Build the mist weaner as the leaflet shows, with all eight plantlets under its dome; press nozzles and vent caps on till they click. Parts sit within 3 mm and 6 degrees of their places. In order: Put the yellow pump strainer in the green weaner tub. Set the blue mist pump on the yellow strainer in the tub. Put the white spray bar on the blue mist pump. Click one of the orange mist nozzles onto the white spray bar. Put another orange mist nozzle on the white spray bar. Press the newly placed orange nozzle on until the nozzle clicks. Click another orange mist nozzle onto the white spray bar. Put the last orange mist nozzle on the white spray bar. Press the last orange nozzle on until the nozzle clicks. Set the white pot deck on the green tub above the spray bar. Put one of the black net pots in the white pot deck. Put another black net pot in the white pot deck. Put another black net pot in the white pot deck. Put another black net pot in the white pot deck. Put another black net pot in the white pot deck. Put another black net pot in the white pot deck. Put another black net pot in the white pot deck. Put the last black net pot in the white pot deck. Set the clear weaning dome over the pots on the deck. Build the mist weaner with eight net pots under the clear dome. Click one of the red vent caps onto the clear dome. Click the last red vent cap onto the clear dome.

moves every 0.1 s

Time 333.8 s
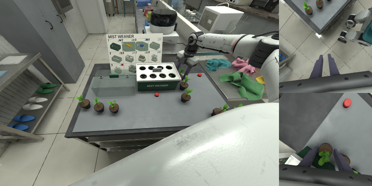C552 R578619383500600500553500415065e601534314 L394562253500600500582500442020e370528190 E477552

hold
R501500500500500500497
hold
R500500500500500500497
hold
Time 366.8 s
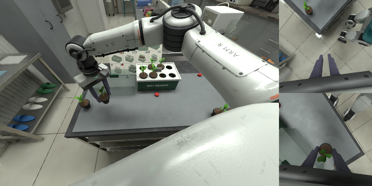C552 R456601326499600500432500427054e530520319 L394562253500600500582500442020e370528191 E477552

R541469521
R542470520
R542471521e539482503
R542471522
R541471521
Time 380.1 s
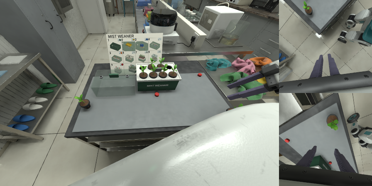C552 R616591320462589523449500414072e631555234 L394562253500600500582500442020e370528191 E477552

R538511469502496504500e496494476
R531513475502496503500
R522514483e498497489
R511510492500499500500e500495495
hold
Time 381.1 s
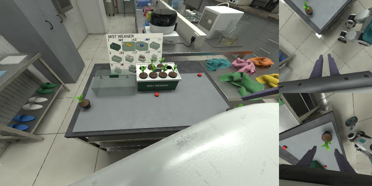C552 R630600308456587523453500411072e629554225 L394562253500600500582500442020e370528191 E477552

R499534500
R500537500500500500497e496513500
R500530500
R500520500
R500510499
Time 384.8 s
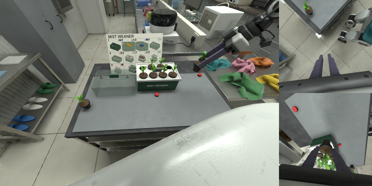C552 R582572361456587523454500411053e631535276 L394562253500600500582500442020e370528190 E477552

R468478535
R467485536501501500500
R466494537
R467506536
R470518533e477490526
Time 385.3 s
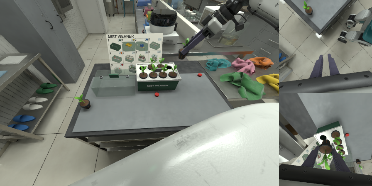C552 R564567381456587523453500412053e618526297 L394562253500600500582500442020e370528191 E477552

R476532526
R483541519
R491541511
R497532505
R500518501
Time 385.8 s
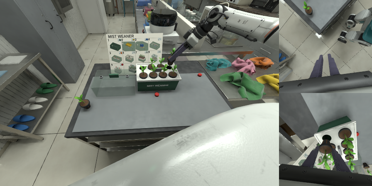C552 R556586390456587523453500412053e612527304 L394562253500600500582500442020e370528190 E477552

hold
hold
hold
R502513499
R502525499500500501500
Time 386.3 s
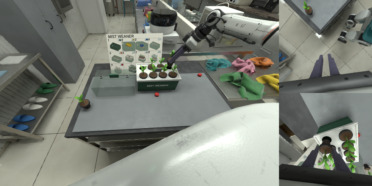C551 R556589390456587524453500412053e612528304 L394562253500600500582500442020e370528191 E477552

R502525499
R501518500
R499513500
R499509500500500500508
R500505500
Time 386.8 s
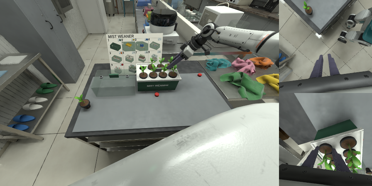C552 R556599390455586524453500412053e612531304 L394562253500600500582500442020e370528191 E477552

hold
hold
hold
hold
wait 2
R500487500
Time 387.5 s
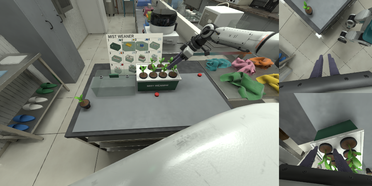C552 R556599390455586524453500412061e612531304 L394562253500600500582500442020e370528191 E477552

R500472500
R499459499e500485499
R496453498e499483499
R483459492499500499500e497487501
R469473485499500498510
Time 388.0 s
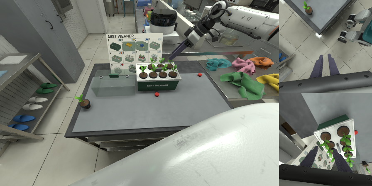C551 R553579389456587524453500412061e612525304 L394562253500600500582500442020e370528191 E477552

R459485480
R455494478499500499500
R453499478499500499500
R452500478499499498500
R452500477e483488511
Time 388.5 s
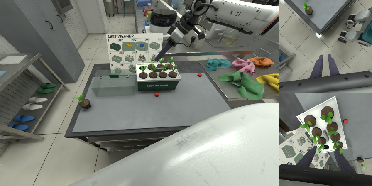C552 R528575377459588522453500412071e607521308 L394562253500600500582500442020e370528191 E477552

R453500477499500499500e480487512
R454500477499500499500
R453500477499500499500
R453500477499500499500
R453500477499500499500
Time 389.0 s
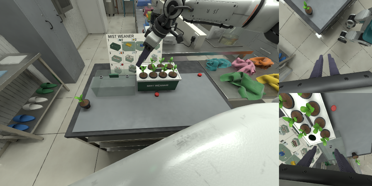C552 R502575365461590521453500412071e594515315 L394562253500600500582500442020e370528191 E477552

R453503477499500499500
R453507477499499499500e464490511
R454510478499499499500e461491510
R455512479499500499500e459496509
R455514478499500499500e457498507
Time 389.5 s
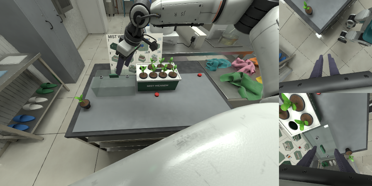C551 R476579353464591519453500412071e573511322 L394562253500600500582500442020e370528191 E477552

R455513478499500499500
R455512478500500499500
R454513478500500499500
R454513478499500499500
R454513478
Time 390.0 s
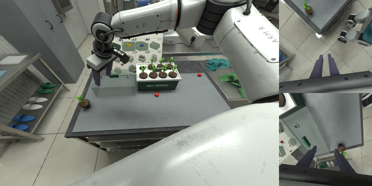C552 R451587341467593517453500412071e547512322 L394562253500600500582500442020e370528191 E477552

R455513478500500499500
R455513479500499499500
R455514479499499499500
R457514479499500499500
R465514483
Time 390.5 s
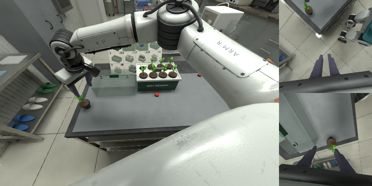C552 R426594329470594516453500412071e520519315 L394562253500600500582500442020e370528191 E477552

R476514488
R488508495
R496502499
R500500501500500500500
hold
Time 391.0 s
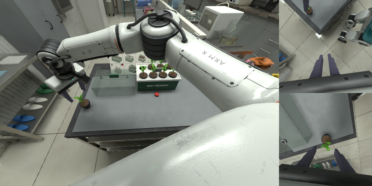C552 R419598326470594516453500412071e513522311 L394562253500600500582500442020e370528191 E477552

hold
R499512500
R499526500
R499536500e495515498
R499538501500500500497
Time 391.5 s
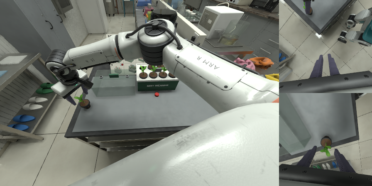C552 R419608326470594516453500412071e512527311 L394562253500600500582500442020e370528191 E477552

R500530500500500500496
R500520500
R500510500
R500503500501500500497
hold
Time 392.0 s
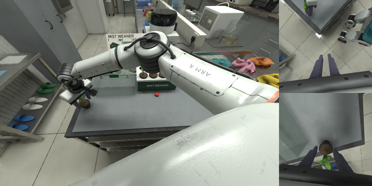C552 R419618326470594516453500412064e511532310 L394561253500600500582500442020e370528191 E477552

R500499499500500500497
hold
R500500500500500500497
hold
R500500500500500500497
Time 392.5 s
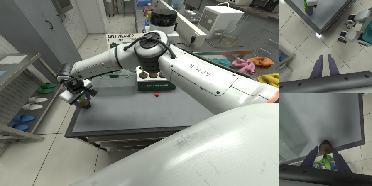C552 R419617326470594516453500412058e511532310 L394561253500600500582500442020e370528191 E477552

hold
R500500500500500500497
hold
R500497500
R502485502
R504471504
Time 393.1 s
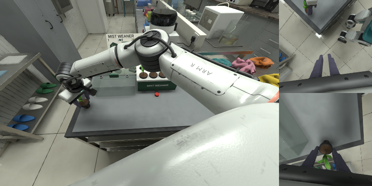C552 R419615326470594516453500412054e511530310 L394561253500600500582500442020e370528191 E477552

R510460507
R515453510
R521452515
R526456519
R533465524
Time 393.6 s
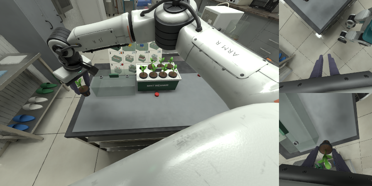C552 R428591333470594517453500412054e523516316 L394561253500600500582500442020e370528191 E477552

R538474528
R541482530
R544488531
R545491532
R544493533
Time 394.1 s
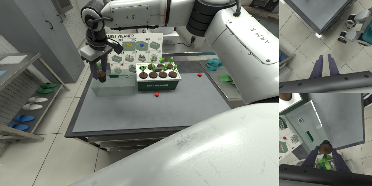C552 R452581349470594516453500412054e545512322 L394561253500600500582500442020e370528191 E477552

R544495533
R545496532e535500503
R545497532
R544499533
R544501533
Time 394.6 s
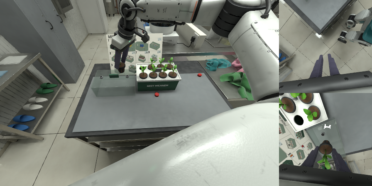C551 R477579367470594516453500412054e565514324 L394562253500600500582500442020e370528190 E477552

R545499533
R545499532
R544500532
R543503531
R539507529
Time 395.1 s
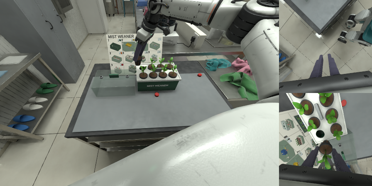C552 R501579385470594516453500412054e577519323 L394562253500600500582500442020e370528190 E477552

R525518518
R509526506e504508500
R501519501
hold
hold
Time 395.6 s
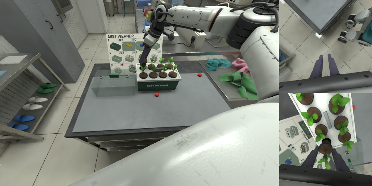C552 R508588389470594516453500412054e579522323 L394562253500600500582500442020e370528191 E477552

hold
R498513499500501500500
R497525499
R498525499
R499518499
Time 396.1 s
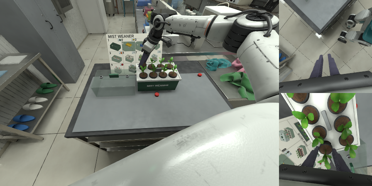C552 R507596389470594516452500412054e578525323 L394562253500600500582500442020e370528190 E477552

R500513500
R500510500500500500507
R500505500
hold
hold
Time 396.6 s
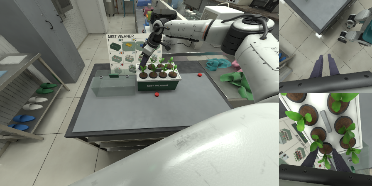C552 R507600389470594516452500412061e578527323 L394562253500600500582500442020e370528191 E477552

hold
hold
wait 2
R500487500
R500472500
R499458499
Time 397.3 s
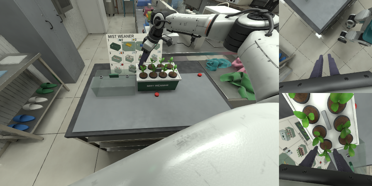C552 R507592389470594516452500412061e579525323 L394562253500600500582500442020e370528191 E477552

R495452498500498500500
R481459491500494500500
R467474483500489500497
R457489479500486500500
R453500477500485500500e470497504
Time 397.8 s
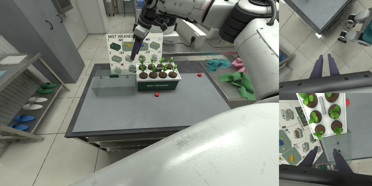C551 R492576381468594511469500405061e571518324 L394562253500600500582500442020e370528191 E477552

R452510476500484500500e469500503
R454515477500484500497e468506503
R455519477500485500500
R456518478500486501497
R462515481500488501500
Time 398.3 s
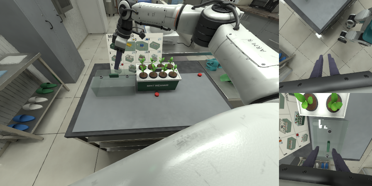C552 R467585369466594501497500400053e553521325 L394561253500600500582500442020e370528191 E477552

R471511485500490500497
R485506492
R496502498500499501497
R500500500500500501500
R500500500500500500497
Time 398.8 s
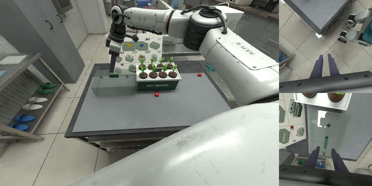C552 R461587366466594499504500400044e546523325 L394561253500600500582500442020e370528191 E477552

hold
R500500500500500500497
hold
R500499500500500500497
hold
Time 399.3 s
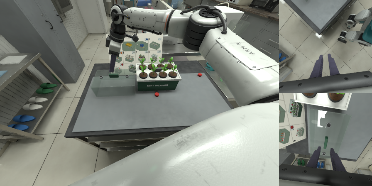C552 R461587366466594499504500400038e546523325 L394561253500600500582500442020e370528191 E477552

R500500500500500500497
hold
R500502500500500500495
R499510501
R499519501
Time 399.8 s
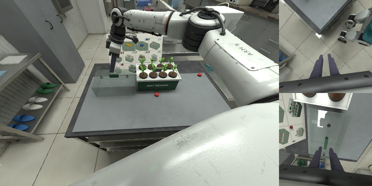C551 R460590366466594499504500400030e545524325 L394562253500600500582500442020e370528191 E477552

R499526501
R500527500500500500492
R500521500
R500513500500500500492
R500506500
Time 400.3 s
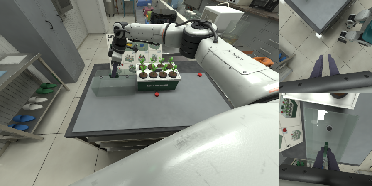C551 R460600367466594499504500400014e545530325 L394561253500600500582500442020e370528191 E477552

R500504500500500500494
hold
hold
R500503500500500500522
hold
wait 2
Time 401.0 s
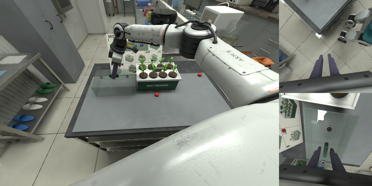C552 R460601366466594498504500400036e545531325 L394562253500600500582500442020e370528191 E477552

hold
hold
R500496500
R500484500
R500473500
R500469500
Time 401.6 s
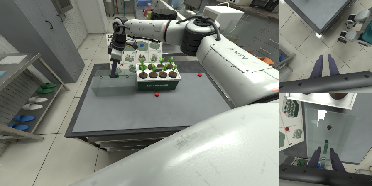C552 R460595366466594499504500400036e545527325 L394561253500600500582500442020e370528191 E477552

R500472500
R500483500
hold
hold
R500502500500500500494
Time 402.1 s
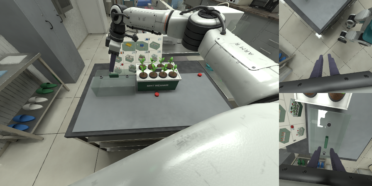C552 R460587366466594499504500400036e545524325 L394561253500600500582500442020e370528191 E477552

R500510500
R500519500
R500526500
R500527500
R499522500500500500492
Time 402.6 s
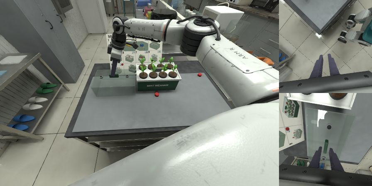C552 R460597366466594498504500400030e545529325 L394561253500600500582500442020e370528191 E477552

R499514500
R500507500500500500492
hold
R501500500500500500494
hold
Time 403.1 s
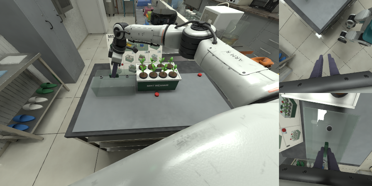C552 R460601366466594498504500400014e545531325 L394562253500600500582500442020e370528191 E477552

R501498500
R501487500
R500472500
R498455500
R499446499
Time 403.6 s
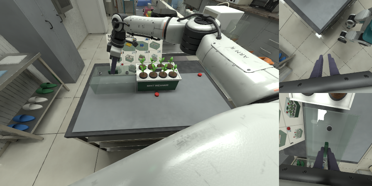C552 R460591366466594498504499400014e545526325 L394561253500600500582500442020e370528190 E477552

R501443500e499471495
R502444501e496473494
R504445501e496474493
R506447500
R515452503
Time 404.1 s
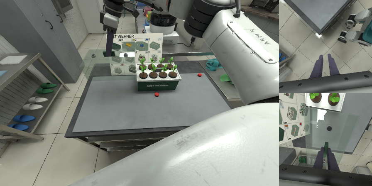C552 R462561367466594498504499400014e542512321 L394562253500600500582500442020e370528190 E477552

R524460505
R538474507
R548488509
R553496510
R553498509
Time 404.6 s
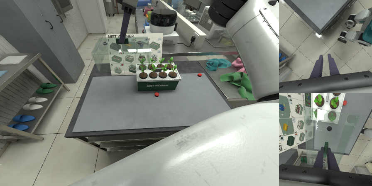C552 R483549370466594499504500400014e559507322 L394562253500600500582500442020e370528190 E477552

R552499509
R552499509
R552499509
R552499509500501500500e532502493
R552501509e531502491
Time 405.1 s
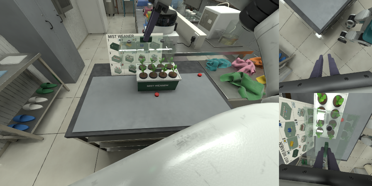C552 R512549375465594499504500400014e579510319 L394562253500600500582500442020e370528190 E477552

R550503508
R542506507
R531508506
R516505503
hold
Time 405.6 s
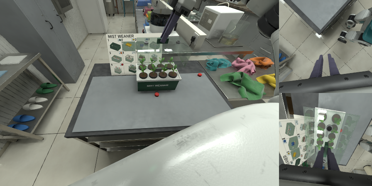C552 R532553378465594499503500400014e589513316 L394562253500600500582500442020e370528190 E477552

R500498499
hold
hold
hold
R499510499
